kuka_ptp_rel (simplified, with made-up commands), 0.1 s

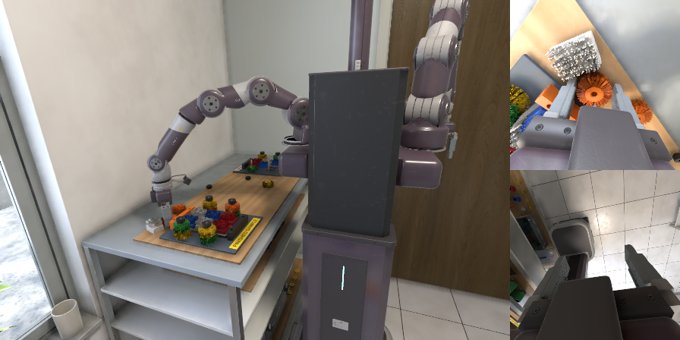R joints 20 10 21 130 0 19 -20, 305 -276 192, 0 0 -100, 0 -100 0, 94. L joints 119 60 28 52 0 41 11, -184 625 28, 0 -1 -100, 76 64 0, 59. Torso joints 781. Base. Camera -877 -32 494, 87 38 -31, 38 -92 -5

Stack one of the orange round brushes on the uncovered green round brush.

L: GRIP(53.3)
